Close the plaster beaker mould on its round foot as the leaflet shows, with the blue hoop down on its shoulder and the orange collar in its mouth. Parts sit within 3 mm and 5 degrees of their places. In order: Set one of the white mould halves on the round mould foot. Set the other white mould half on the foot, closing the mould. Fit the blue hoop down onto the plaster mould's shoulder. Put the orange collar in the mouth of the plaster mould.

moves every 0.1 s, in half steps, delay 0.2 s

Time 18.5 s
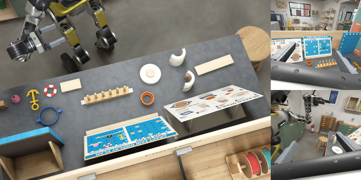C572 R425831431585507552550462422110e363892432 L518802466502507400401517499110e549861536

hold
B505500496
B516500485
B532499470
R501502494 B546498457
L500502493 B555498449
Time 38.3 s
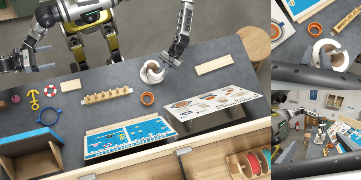C572 R420831400596507528528462412110e361892417 L545888401458576450423500564021e577835500

hold
hold
hold
hold
L499504506
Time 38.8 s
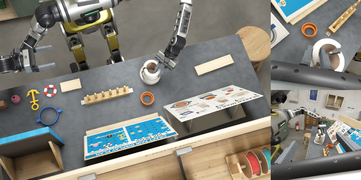C572 R420831400596507528528462412110e361892417 L544888401457576451424500565021e577835499

L497510511498500501500
L496514517
L497516518498502501500
L498516515
L501512509
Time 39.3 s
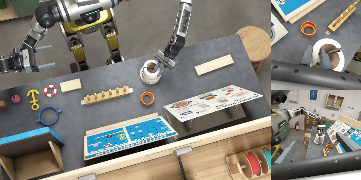C572 R420831400596507528528462412110e361892417 L543890404457575450424500565021e577836502

L500506504
L498504501
hold
L498500501501500502500
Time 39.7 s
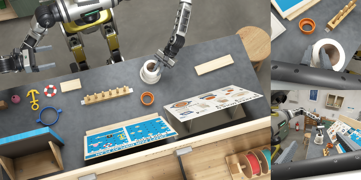C572 R420831400596507528528462412110e361892417 L543893405457575450425500566021e577837503

hold
hold
L498502501500500500523
hold
L500500500
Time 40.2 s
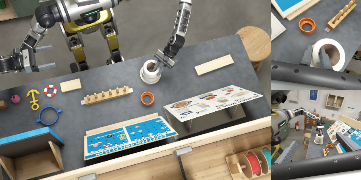C572 R420831400596507528528462412110e361892417 L543893405457575450425500566039e577837503

hold
hold
hold
R496516490500504504500 L502480503
R491534477502508511500 L509458506
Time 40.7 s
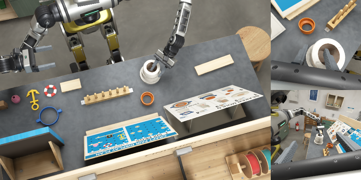C572 R420831400596507528528462412110e361892417 L543893405457575450425500566044e577837503

R483560461503512517500 L529438520
R478580445505518523500 L554434535
R478590438508520528500 L578446543e496502547
R477590437509520530500e458486535 L595462543e495504538
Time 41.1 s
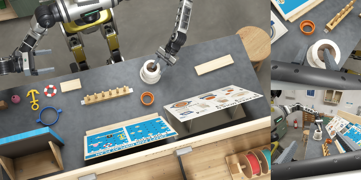C572 R418841394597515521525466409110e359894421 L547883408457575450424500566044e577837509

R477592437509520530500e456482535 L599478538e499506524
R475592438508522528500 L592488530
R475594438508522528500 L569496521
R475594438510520527500 L544498515
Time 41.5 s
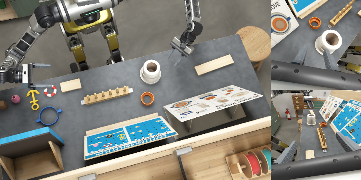C572 R412860381594534508517477404110e352892428 L567876417457575450425500566044e577838515

R474592439511520526500 L521500508
R474592439512522528500
R474592439512522528500 L499500498500500500500
R474590439511522526500
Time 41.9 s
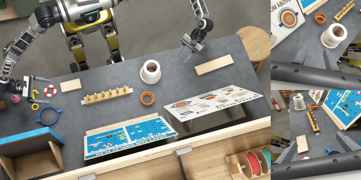C572 R407880368586551499506487401110e350890429 L575876420457575450425500566044e577838515

R476584442512520523500 L500500500
R478576450513518520500
R484556463509514515500
R491534477505510511500
